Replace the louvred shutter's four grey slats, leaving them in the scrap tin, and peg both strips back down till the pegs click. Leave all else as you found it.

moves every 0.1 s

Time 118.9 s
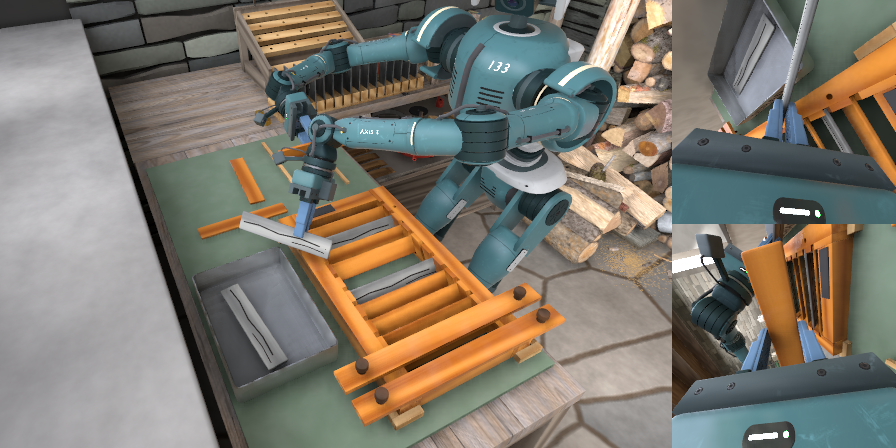C541 R492643482544531416486595528039e504632594 L485658425474579445536561571006e565599422

hold
hold
L500500499
L499500492500502500500
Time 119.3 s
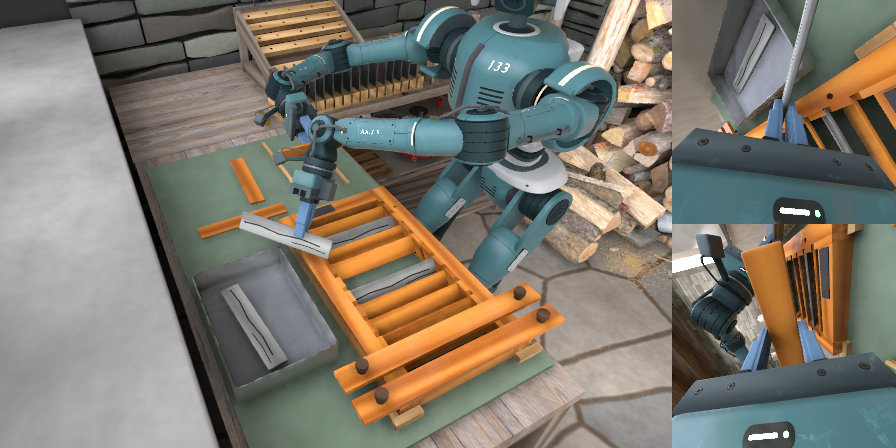C541 R492643482544531416486595528039e504632594 L485658425474579445536561570006e565599422

L497500483500505500500
L494501469501509500500
L491501457502512499500
L489501447502515499500
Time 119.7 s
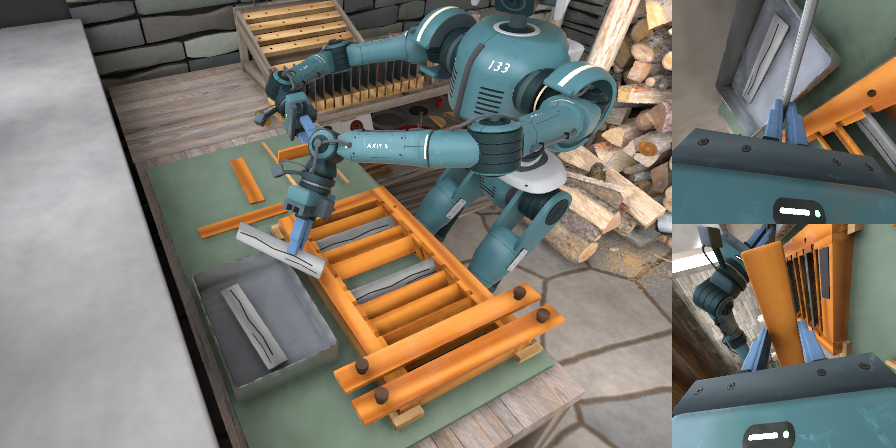C541 R492642482544531416486595528039e504632594 L482659410467580450546559566006e569601416

L489501443502516500500
L489501443501516500500e514508485
L490503447501515499500e508509492
L492513461500512500500
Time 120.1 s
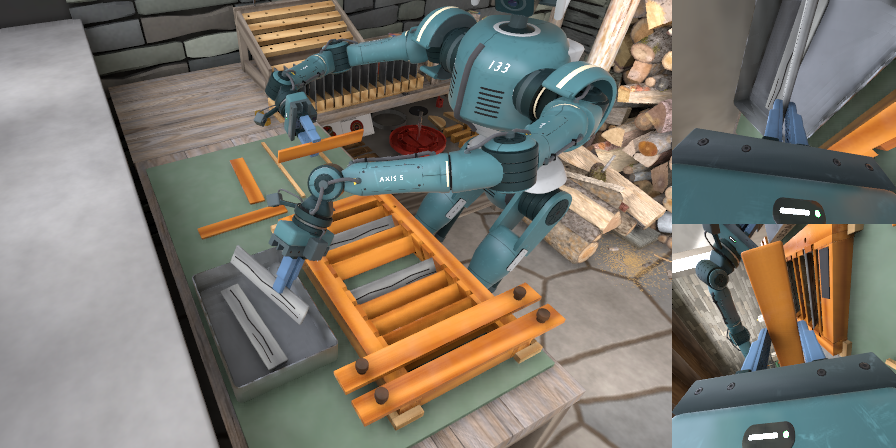C541 R492643482544531416486595528039e504632594 L478660387459582460561557555006e575605410

L495523476500507500500
L498529490500504500500
L499528498
L500523501
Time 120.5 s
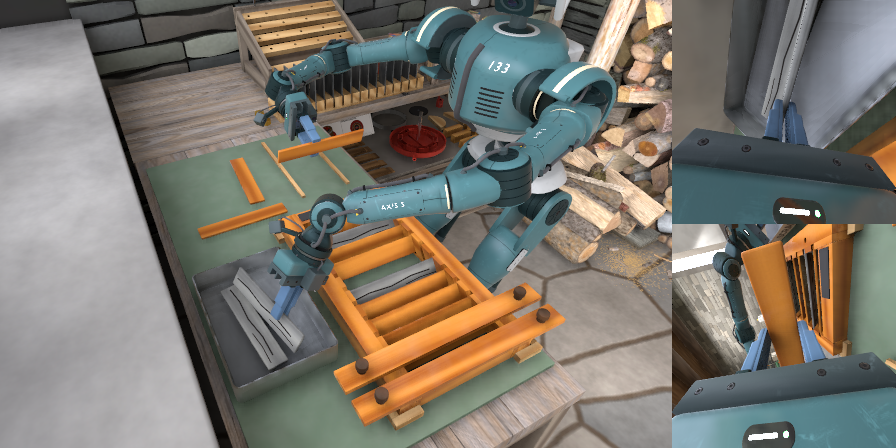C541 R492642482544531416486595528039e504632594 L477671383456582463563557552006e574612410

L500516501
L501508500
hold
L500501500
